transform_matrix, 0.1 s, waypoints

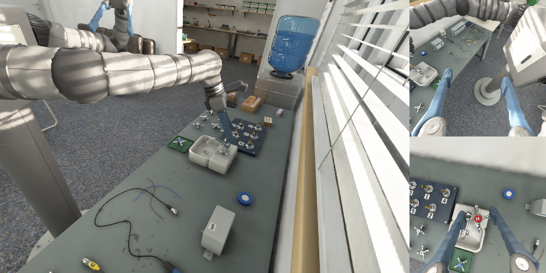R 783 -108 187, 44 -10 -89, -22 -98 0, 60. L 350 171 457, -13 -74 -66, -98 19 -1, 124. Camera 563 -658 555, 18 80 -57, 98 -15 10
right matrix: 0.870 -0.219 0.442 0.783 -0.195 -0.976 -0.100 -0.108 0.453 0.001 -0.891 0.187; gripper: 0.060
left matrix: -0.130 -0.983 -0.132 0.350 -0.652 0.185 -0.735 0.171 0.747 -0.010 -0.665 0.457; gripper: 0.124

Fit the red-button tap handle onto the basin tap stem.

right matrix: 0.855 -0.259 0.449 0.799 -0.230 -0.966 -0.119 -0.067 0.465 -0.002 -0.885 0.173; gripper: 0.040
left matrix: -0.130 -0.983 -0.131 0.350 -0.650 0.184 -0.737 0.172 0.748 -0.011 -0.663 0.458
